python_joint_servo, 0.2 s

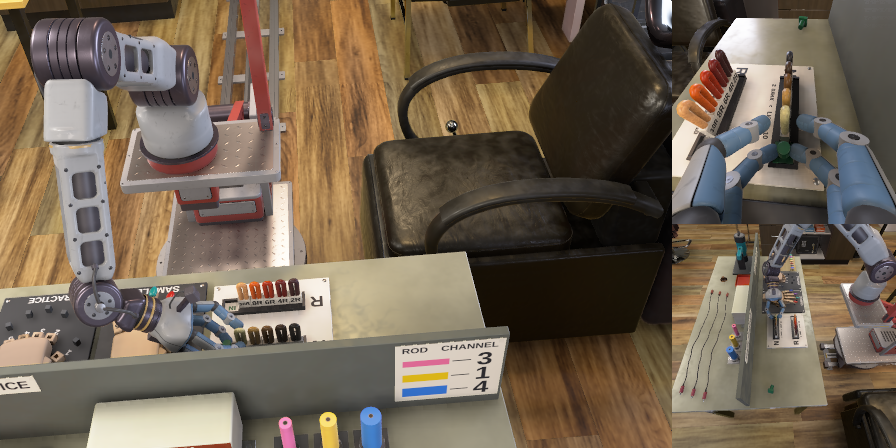R joints 6 48 104 -120 -60 122, 814 129 37, -7 76 -65, 100 9 0, 28, tips 18 -22 146, 18 22 146, -18 13 144, -18 -14 144. Torso joints 405. Camera 1620 322 1077, -72 1 -69, 6 100 -5
arm.servo_j([0.112, 0.832, 1.823, -2.101, -1.049, 2.124])
arm.gripper.move(0.028)
arm.move_thumb(0.018, -0.022, 0.146)
arm.move_index(0.018, 0.022, 0.146)
arm.move_middle(-0.018, 0.013, 0.144)
arm.move_ring(-0.018, -0.014, 0.144)
torso.move(0.405)

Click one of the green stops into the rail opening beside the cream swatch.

arm.servo_j([0.112, 0.833, 1.823, -2.100, -1.049, 2.124])
arm.move_thumb(0.018, -0.022, 0.147)
arm.move_index(0.018, 0.022, 0.147)
arm.move_middle(-0.018, 0.003, 0.140)
arm.move_ring(-0.018, -0.001, 0.140)
